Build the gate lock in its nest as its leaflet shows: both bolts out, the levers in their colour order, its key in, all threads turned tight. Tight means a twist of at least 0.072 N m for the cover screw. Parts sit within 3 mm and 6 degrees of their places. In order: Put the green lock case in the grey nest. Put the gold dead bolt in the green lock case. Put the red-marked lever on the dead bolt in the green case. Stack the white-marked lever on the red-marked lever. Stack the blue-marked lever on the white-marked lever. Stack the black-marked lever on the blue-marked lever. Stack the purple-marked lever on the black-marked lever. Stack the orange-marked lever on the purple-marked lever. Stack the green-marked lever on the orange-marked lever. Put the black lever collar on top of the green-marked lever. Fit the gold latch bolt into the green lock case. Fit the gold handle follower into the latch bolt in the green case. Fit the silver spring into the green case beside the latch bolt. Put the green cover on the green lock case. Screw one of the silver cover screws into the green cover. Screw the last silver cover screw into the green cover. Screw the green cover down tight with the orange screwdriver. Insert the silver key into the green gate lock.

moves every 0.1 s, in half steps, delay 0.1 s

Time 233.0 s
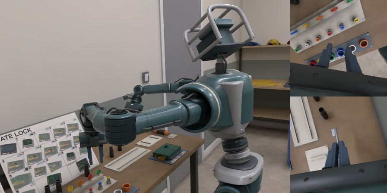C511 R470617613468587462422499563005e560562615 L446610476500600501596500526030e480551409

B491537500
B491536500
B492533500
B492531500
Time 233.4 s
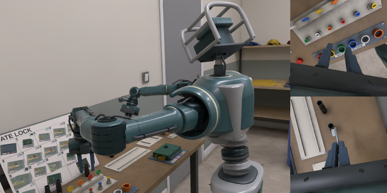C511 R464617599468587462423499563005e554562601 L440610462500600501597500526030e475551394

B493527500
B494524500
B495519500
B496515500
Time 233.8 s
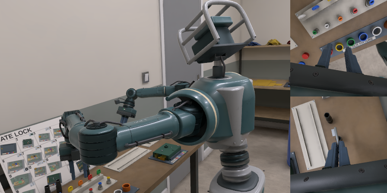C511 R461617589468587462423499563005e550562591 L436610452500600501596500526030e471551384

B498510500
B499506500
hold
hold
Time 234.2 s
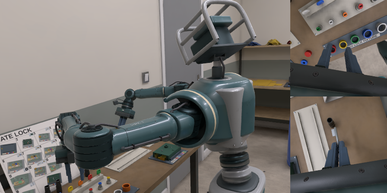C511 R459617586468587462423500563005e549562588 L435610449500600501596500526030e470551381

hold
hold
hold
R537504485519498484500
R577508469538498469500
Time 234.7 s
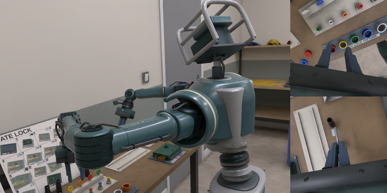C511 R460617586469588463423500563005e551560589 L435610449500600501596500526030e470551381

R602508462548496461500
R608510461549496457500e518446511
R610508462551496456500e506446502
R613506460553496457500e490452491
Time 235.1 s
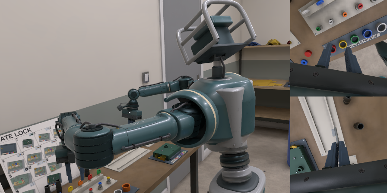C511 R481619578496600496421500561005e556550593 L435610449500600501596500526030e470550381

R613504460555498457500e474460480
R613502460555498457500e460468470
R610498462555498457500e452474464
R611498460555496457500e440480453
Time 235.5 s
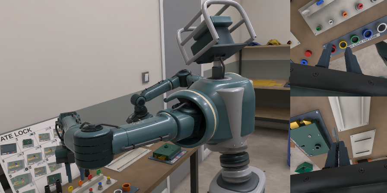C511 R504619570524591535419499559005e550543588 L435610449500600500596500526030e470551381

R609498459560496456500e423478431
R606502461562498455500e408488406
R583520469549498466500e423510417
R554544477526500480500
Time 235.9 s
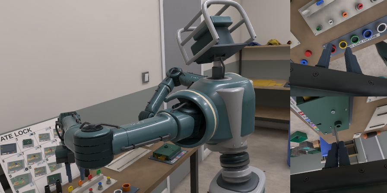C511 R526619562545558568417499556005e534541572 L435610449500600501596500526030e470551381

R528542489
R509520496
hold
hold
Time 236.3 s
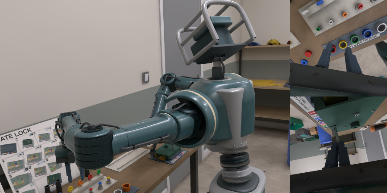C511 R532625560548550572417500556005e531546569 L435610449500600500597500526030e470551381

R499502498
R499506498
R499508498502498501500
R500508500
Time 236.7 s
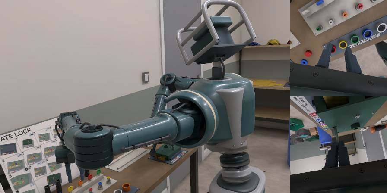C511 R531626560548550572417500555005e531547569 L435610449500600501596500526030e470551381

R500508500
R500508500
R500506500
hold
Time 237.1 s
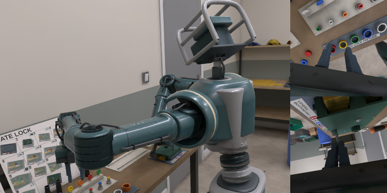C511 R532628560548550572417499555005e530548568 L435610449500600501596500526030e470551381

hold
hold
R500518500
R500536500
R500532500
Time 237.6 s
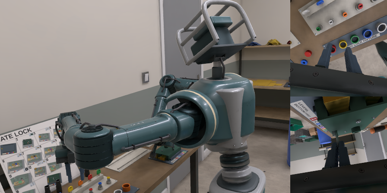C511 R532630560548550573417499555005e530551568 L435610449500600501596500526030e470551381

R498516499
R500506500
hold
hold
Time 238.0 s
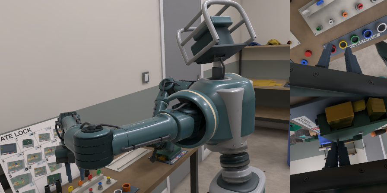C511 R531633560548549573416499555005e529553567 L435610449500600501596500526030e470551381

R500504500498500499511
hold
hold
hold
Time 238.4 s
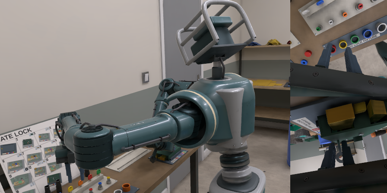C511 R531634560548549573416500555016e529553567 L435610449500600501596500526030e470551381

R492494490
R481484472
R477464465
R485442473e494458486
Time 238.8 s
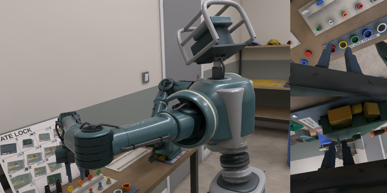C511 R528630555548550572416500555016e528551565 L435610449500600501596500526030e470551381

R492428485500500500534e499438489
R494422490e501422482
R494422490e506418479
R494422490e509416474
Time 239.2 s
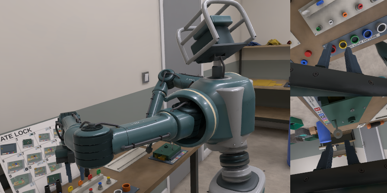C511 R527614553547550573416500555037e528536561 L435610449500600500596500526030e470551381

R496440493e509432475
R497470495e504466485
hold
hold
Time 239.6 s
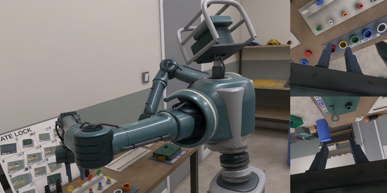C511 R526606551548550572417500555050e529527558 L435610449500600501596500526030e470551381

hold
hold
hold
hold
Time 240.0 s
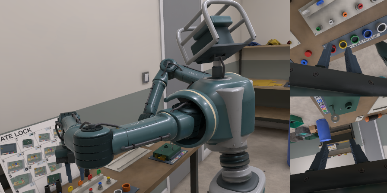C511 R526606551548550572417500555050e529527558 L435610449500600501596500526030e470551381

hold
hold
hold
hold
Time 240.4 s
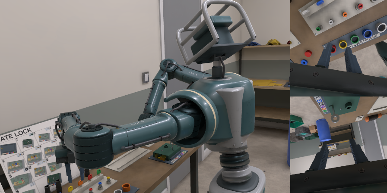C511 R526606551548550572417500555050e529527558 L435610449500600501596500526030e470551381

done
